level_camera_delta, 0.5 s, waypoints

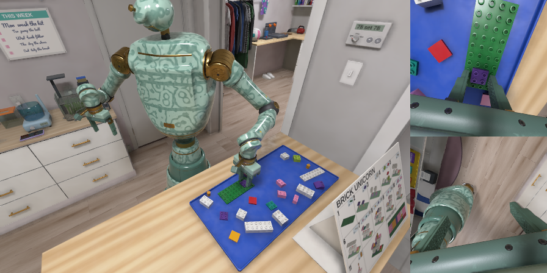R -537 538 796, 1 100 3, -95 0 32, 110. L 152 646 539, 1 100 -1, -56 2 83, 35. Base. Camera 686, -2 60 80, 100 3 0

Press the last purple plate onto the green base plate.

R500500500 L426486392501566500500 B500500500
